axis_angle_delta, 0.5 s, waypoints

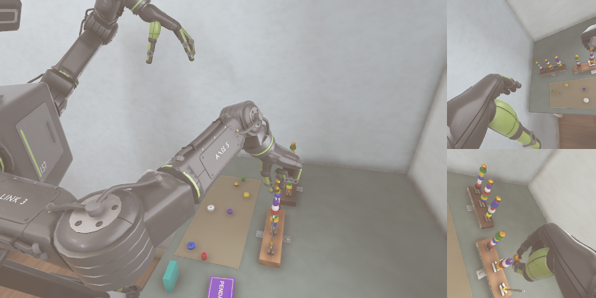R 627 -166 169, 0 0 -100, 99 17 0, 4, tips 15 34 124, 16 61 126, 6 44 70, -10 41 61, -22 40 56. L 425 141 438, 0 0 -100, -100 0 0, 96, tips 15 12 123, 21 -106 124, 4 -106 125, -13 -107 122, -28 -104 102. Base. Camera 393 -632 544, 19 86 -47, 97 -24 -4

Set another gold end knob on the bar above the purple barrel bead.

right position: 0.0 -0.3 0.0; rotation: -0.97 -0.06 -0.22 0.2; gripper: 0.0; thumb: 0.0 0.4 -0.1; index: 0.0 -0.4 -0.1; middle: 0.0 0.0 0.0; ring: 0.0 0.0 0.0; little: 0.1 0.0 -0.1
left position: 0.0 0.0 0.0; rotation: -0.99 0.16 -0.03 0.1
base: 0.0 0.0 0.0
